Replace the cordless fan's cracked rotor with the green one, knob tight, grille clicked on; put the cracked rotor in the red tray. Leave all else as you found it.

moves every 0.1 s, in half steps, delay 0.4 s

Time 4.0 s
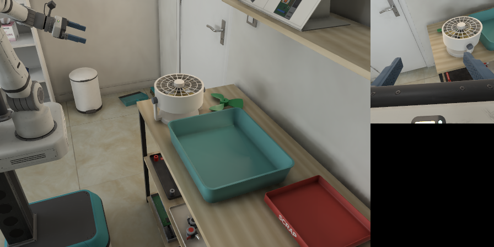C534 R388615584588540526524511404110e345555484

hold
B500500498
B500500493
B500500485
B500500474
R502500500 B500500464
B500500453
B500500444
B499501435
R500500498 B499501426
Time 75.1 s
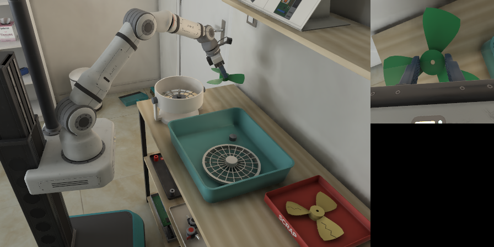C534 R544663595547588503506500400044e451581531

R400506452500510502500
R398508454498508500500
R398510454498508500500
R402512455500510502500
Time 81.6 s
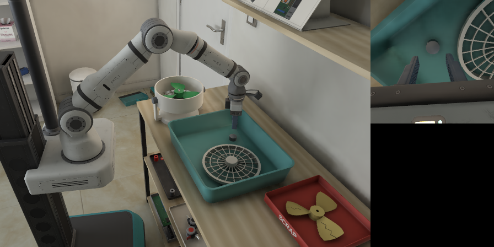C534 R552696525500600500487500401048e475588503

hold
hold
R500516502
R498534502
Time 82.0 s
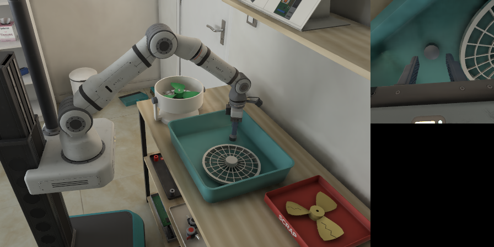C534 R552699525500600500487500401048e477590504

R498544500
R500542500
R500532500
R500522500
R500510500
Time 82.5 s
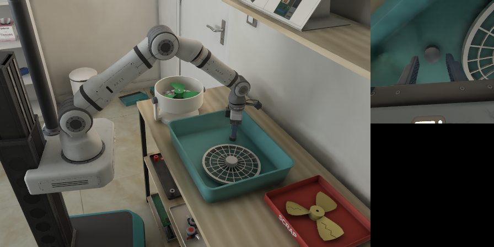C534 R552705525500600500487500401048e478593504

hold
hold
R500498500500500500460
R500498500500500500460
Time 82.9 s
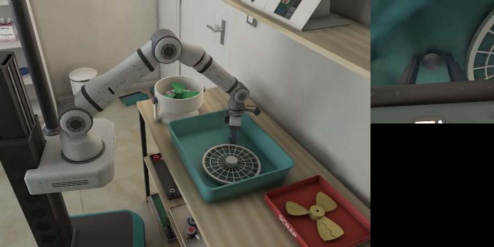C534 R552710525500600500487500401048e480595505

R500500500500500500460
R498500500500500500464
hold
hold
hold
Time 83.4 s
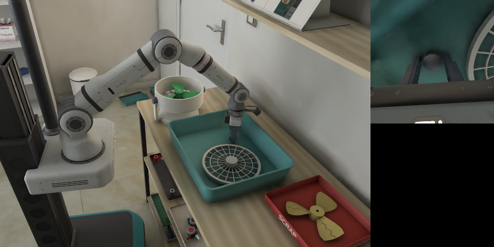C534 R552710525500600500487500401033e480595505

hold
R500480500500498500500
R500458500500496500500
R496432502500492500500
R491416505500488500500
R483404512500482500500
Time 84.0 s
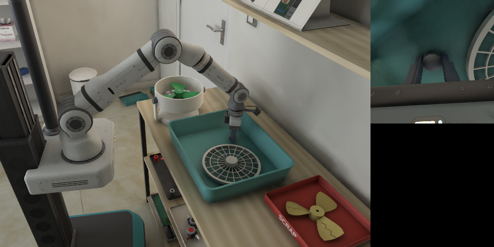C534 R552710525500600500487500401033e480595505

R472400519500480500500
R459406531500478502500
R448416540500478502500
R437432548500478500500
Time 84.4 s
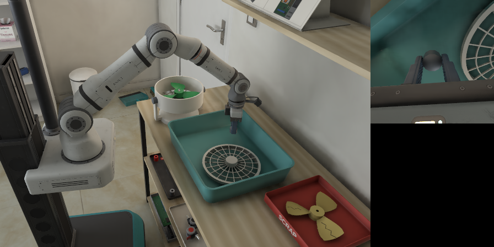C534 R550694526501600500494500400033e473586504

R428444553500478500500
R422458558500480502500
R419470562500482502500
R415480565500482502500
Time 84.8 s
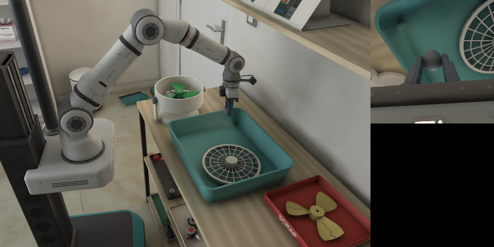C534 R541675534500600500510500401033e461575505

R413486565500482500500
R415490565500484500500
R415492565500484502500
R415492565500482502500
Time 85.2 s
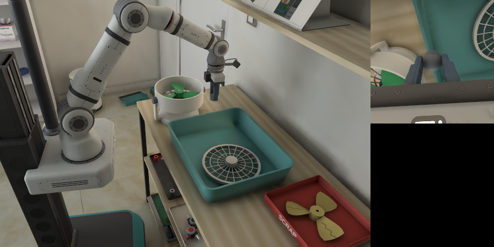C534 R524667546500600500525500403033e449567508

R415496563500482500500
R424508555500484500500
R441520545502486502500
R467528526500490502500
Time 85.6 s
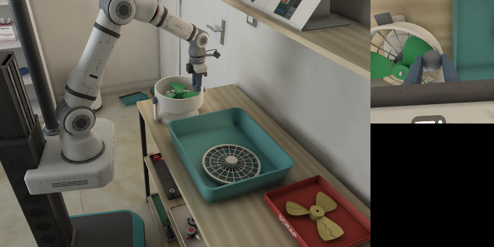C534 R506665560500600500537500407033e439563511

R487526510500494500500
R496516502
hold
R500500500
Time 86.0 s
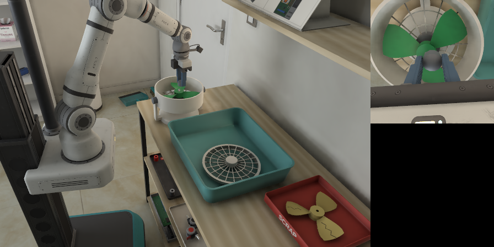C534 R491668571500600500548500412033e434563515

hold
hold
R502508498
R502518498
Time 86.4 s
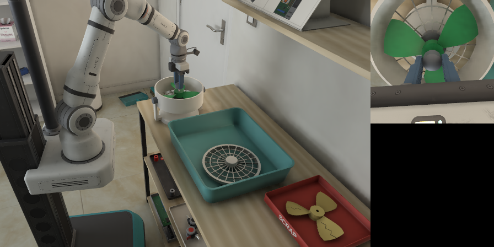C534 R490671572500600500549500413033e434563516

R500520500
R498518500500502500500
R498510500500516500500
R498506500500534502500
R498506500500566502500
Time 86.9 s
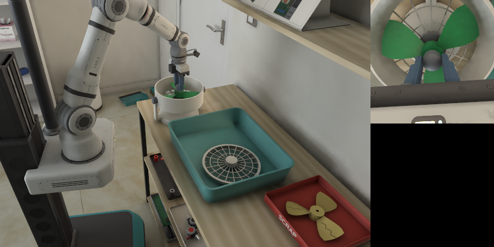C534 R491673572500600500549500413033e435564517

R498506500500594502500
R498506500502606502500
R498506500502608500500
R498506500502610500500
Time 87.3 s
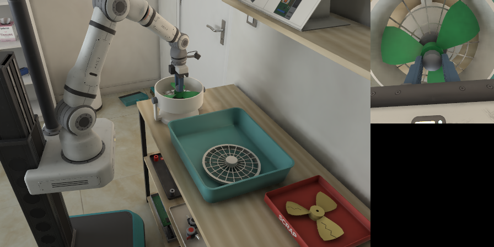C534 R491674572500600500524500403033e436564517

R498506500502610502500
R498506500502610502500
R498506498502610500500
R498506498500610500500
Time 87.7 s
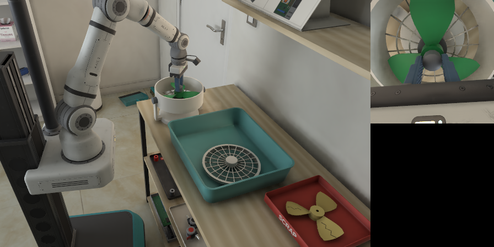C534 R491674572501600500448500414033e436564517

R498506498500610500500
R498506498502610500500
R498506498502610500500
R498506498500610502500
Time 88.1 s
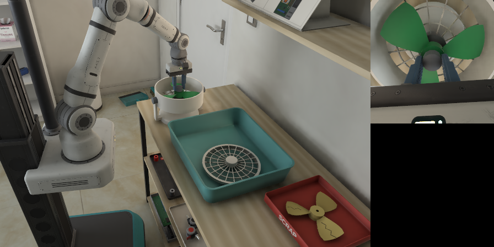C534 R491674572500600500402500478033e436564517

R498506498500608502500
R498506498500608502500
R498506498500610502500
R498506498502610502500
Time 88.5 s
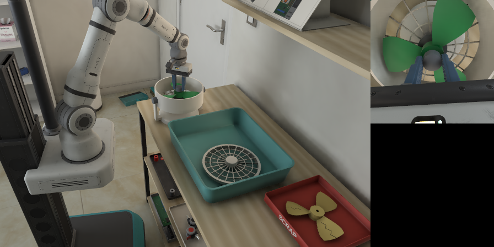C534 R491674572500600500417500556033e436564517

R498506498502610502500
R498506500502610500500
R498506500500610500500
R498506500502610502500
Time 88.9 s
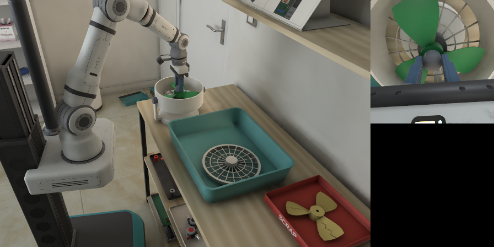C534 R491674572500600500482500598033e436564517

R498506500502610502500
R498506500502610500500
R498506500502610500500
R498506500502610500500
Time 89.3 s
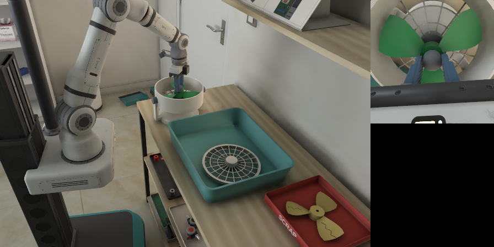C534 R491674572500600500559500581033e436564517

R498506500502610500500
R498506500500610500500
R498506500500602500500
R498506500500564500500
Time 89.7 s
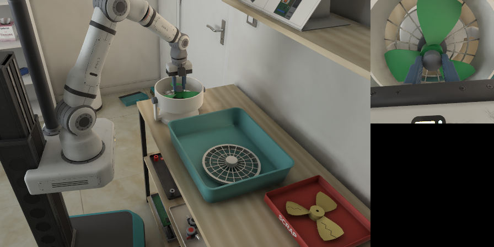C534 R491674572500600500599500513033e436565517

R498506500500524500500
hold
hold
R500500500
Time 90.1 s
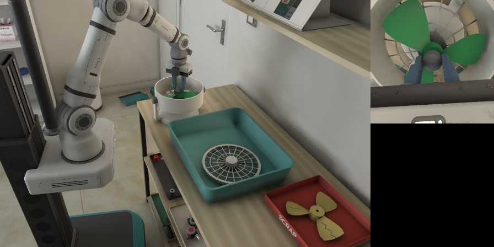C534 R491674572500600500586500449033e436565517

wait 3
R500500500500500500510
R500500500500500500508
hold
hold
R500500500500498500500
R500502500500464500500
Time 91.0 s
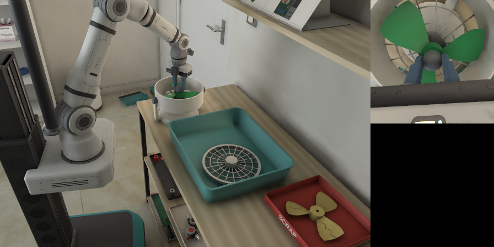C534 R491674572500600500585500447033e436565517

R498504500500418500500
R498504498500394500500
R498502498500388500500
R500500500500388500500
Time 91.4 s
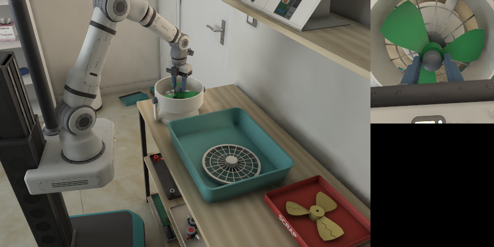C534 R491674572500600500587500450041e436565517

R500498500500388500500
R500498500498388500500
R500500500498388500500
R500500500500388500500
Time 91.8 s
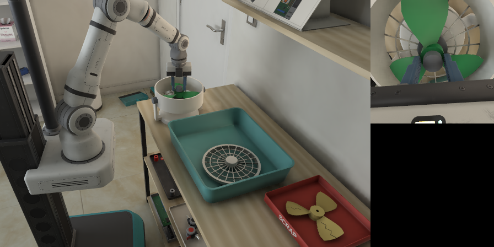C534 R491675572500600500594500535041e436565517

R500500500500388500500
R500498498500388500500
R500500500500388500500
R500500500500388500500
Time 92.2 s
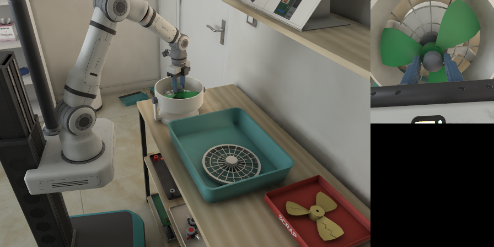C534 R491675572500600500546500589041e436565517

R498498500498388500500
R498498500498386500500
R500500500500386500500
R502500500500388500500
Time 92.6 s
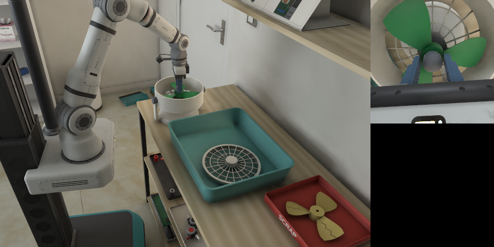C534 R491675572500600500466500594041e436564517

R500500500500388498500
R500498500500388498500
R500498500500388500500
R500500500498388500500
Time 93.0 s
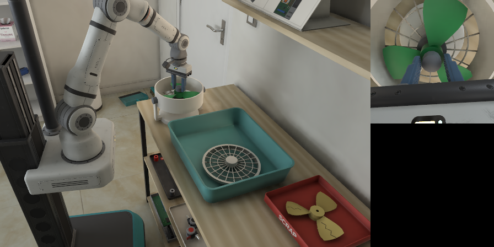C534 R491675572500600500404500527041e436565517

R500500500498388500500
R498498500500388500500
R500498500500388500500
R500500500500388500500
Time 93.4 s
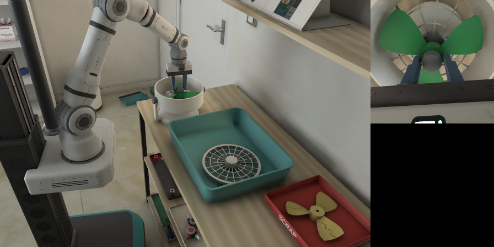C534 R491675572500600500410500456041e436565517

R500500500500388500500
R500500500500388500500
R500498500500390500500
R500498500500424500500
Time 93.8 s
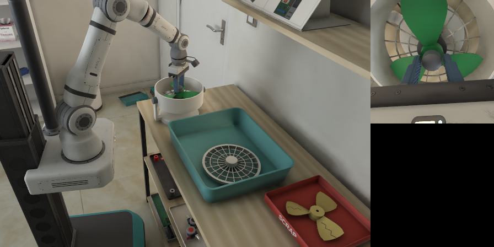C534 R491675572500600500472500404041e436565517

hold
hold
R500500500500500500460
hold
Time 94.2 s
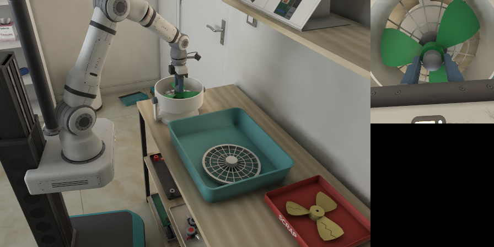C534 R490675572500600500549500413041e436565517

hold
hold
R500500500500504500500
R500500500500538500500
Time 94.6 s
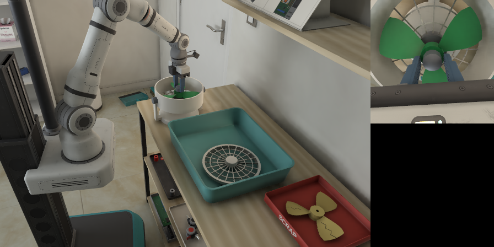C534 R491674572500600500555500416038e436564517

R500500500500582500500
R500500500500606500500
R500500500500610500500
R500500500500612500500
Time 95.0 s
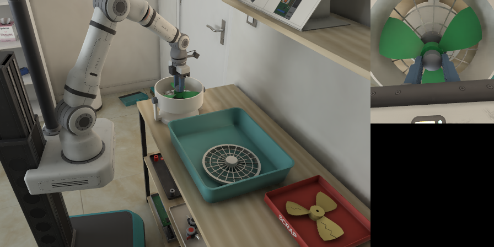C534 R491674572500600500551500414033e436564517

R500500500500612500500
R500500498500612500500
R500500498500612500500
R500500498500614500500
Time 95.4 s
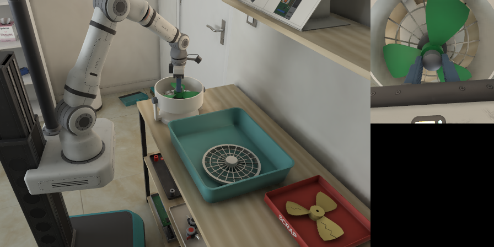C534 R491674572500600500477500403033e436565517

R500500498500614500500
R498500498500612498500
R498500498500612498500
R498500498502612500500
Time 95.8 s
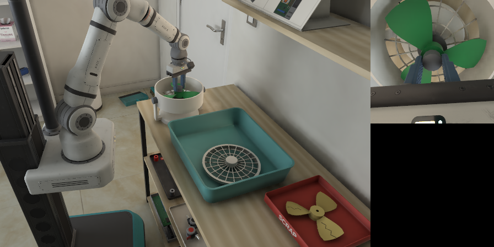C534 R491674572500600500412499452033e436565517

R498500498500612500500
R498500498500612500500
R498500498500612500500
R498500498500612500500
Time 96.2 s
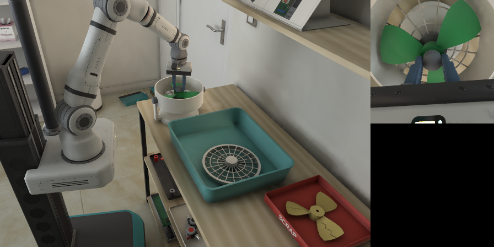C534 R491675572500600500406500533033e436565517

R498500498500612500500
R496500498500612500500
R496500498500612500500
R496500500500614500500
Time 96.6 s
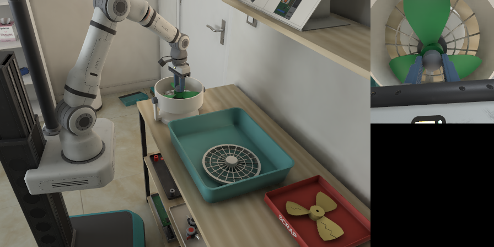C534 R491675572500600500461500592033e436565517

R496500500502614500500
R496500500502612500500
R498500500502612500500
R498500500502612500500
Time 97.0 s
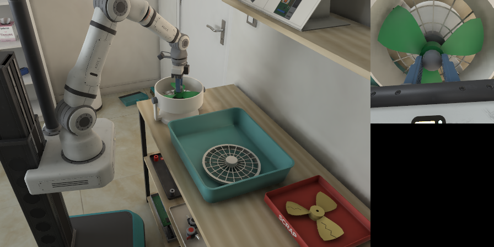C534 R491675572500600499542500591033e436565517

R498500500502612500500
R498500500502612500500
R498500500500610500500
R498500500500576500500
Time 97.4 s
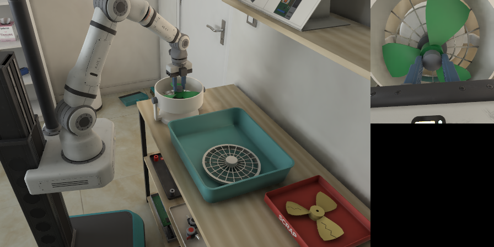C534 R491675572500600499596500530033e436565517

hold
R498500500500506500500
hold
hold
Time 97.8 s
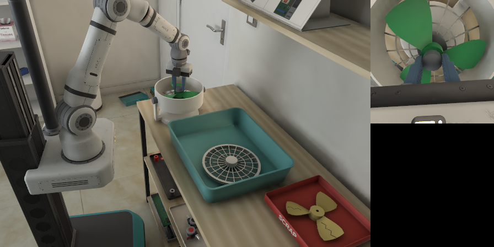C534 R491675572500600500588500452033e436565517

R498500500500498500510
R498500500500498500508
hold
R500500500
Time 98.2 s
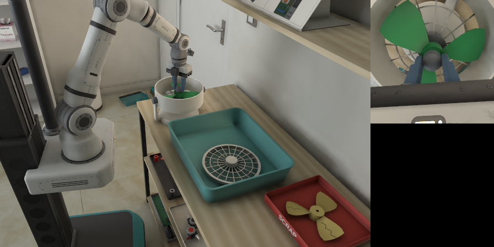C534 R491675572500600500585500447033e436565517

R502500500500498500500
R500500500500464500500
R500500500500418498500
R500500500500392498500
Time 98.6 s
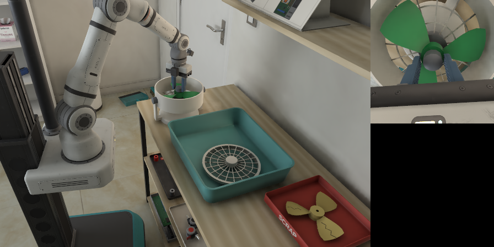C534 R490675572500600500585500447041e436565517

R500500500500388500500
R500500500498388500500
R500498500498388500500
R500498500500388500500
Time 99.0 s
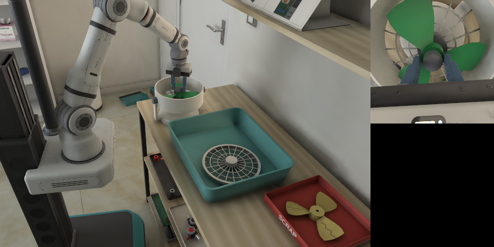C534 R491675572500600500600500494041e436564517

R500500498500388500500
R500500498500388500500
R500500500498388500500
R500500500498388500500
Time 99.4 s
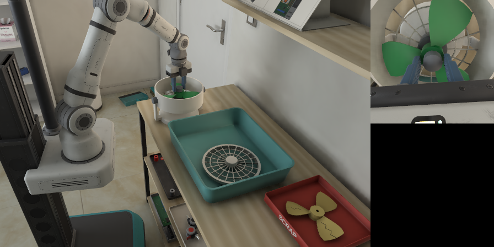C534 R491675572500600500571500570041e436564517

R498500500500388500500
R500500500500388500500
R500498500498388500500
R500500500498388500500
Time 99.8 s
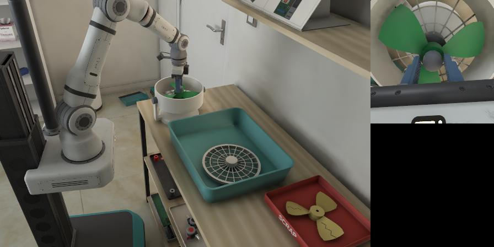C534 R491675572500600500496500600041e436565517

R500500500500388500500
R500500500500388500500
R500500500500386500500
R500500500500386500500
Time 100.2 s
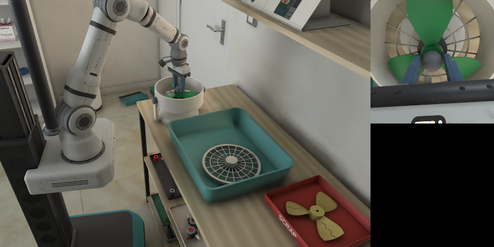C534 R491675572500600500423500564041e436565517

R500498500500388500500
R500498500500388498500
R500500500500388498500
R498500500498388500500
